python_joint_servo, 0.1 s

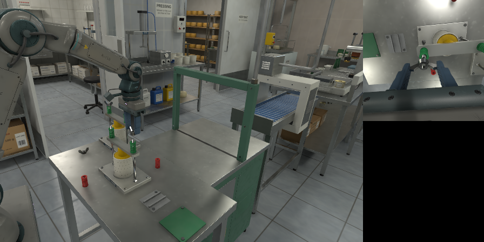R joints -20 22 -3 96 1 62 8, 540 153 271, 0 0 -100, -16 99 0, 51. Torso joints 534. Base. Camera 196 -613 663, 55 73 -40, 81 -59 4
arm.servo_j([-0.352, 0.382, -0.055, 1.673, 0.022, 1.088, 0.134])
arm.gripper.move(0.051)
torso.move(0.534)
base.move(0.000, 0.000, 0.000)

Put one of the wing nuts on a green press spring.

arm.servo_j([-0.349, 0.390, -0.053, 1.677, 0.029, 1.082, 0.129])
arm.gripper.move(0.041)
